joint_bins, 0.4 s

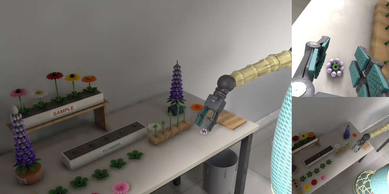R joints 88 81 81 138 97 39 -22, 525 -195 53, 23 67 -70, 95 -32 0, 49. Torso joints 494. Camera 155 1092 863, 42 -79 -45, -89 -46 -2

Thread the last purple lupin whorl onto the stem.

124 127 123 127 120 122 129 112 128
